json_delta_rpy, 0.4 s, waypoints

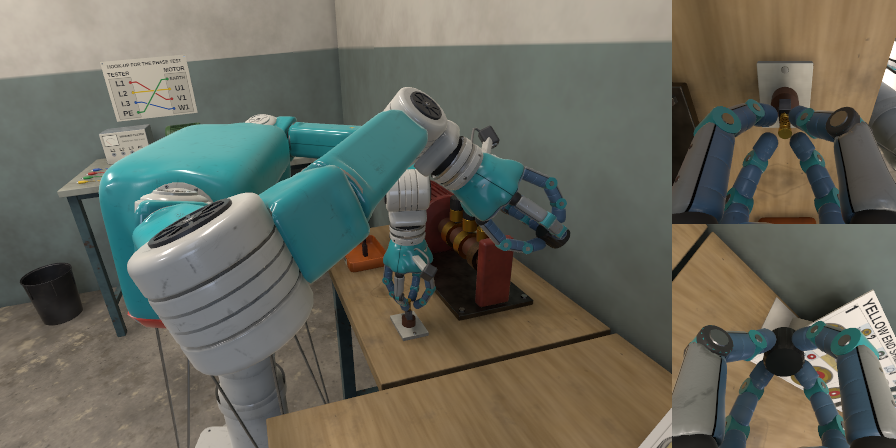R 534 -293 275, 79 -3 -62, 14 -97 22, 23, tips 0 -17 121, 17 0 122, 0 19 122, -19 0 122. L 381 -123 61, 0 0 -100, -48 -88 0, 17, tips 0 14 124, 16 0 123, 0 -16 123, -16 0 123. Base. Camera 320 -767 505, -8 91 -40, 100 6 -8

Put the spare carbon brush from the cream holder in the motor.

{"right": {"position": {"x": -0.1, "y": 0.0, "z": 0.0}, "grip": 0.06, "thumb": {"thumb_x": -1.0, "thumb_y": 13.1, "thumb_z": -7.0}, "index": {"index_x": -20.3, "index_y": 2.0, "index_z": -11.2}, "middle": {"middle_x": -5.0, "middle_y": -27.0, "middle_z": -17.0}, "ring": {"ring_x": 29.0, "ring_y": 2.0, "ring_z": -19.0}}, "left": {"position": {"x": 0.0, "y": 0.0, "z": 0.1}, "grip": 0.00, "thumb": {"thumb_x": 0.0, "thumb_y": -9.9, "thumb_z": 0.1}, "index": {"index_x": -7.7, "index_y": 0.0, "index_z": 0.2}, "middle": {"middle_x": 0.0, "middle_y": 8.7, "middle_z": 0.2}, "ring": {"ring_x": 8.7, "ring_y": 0.0, "ring_z": 0.2}}, "base": {"forward": 0.1, "left": 0.0, "turn_left": 0.0}}
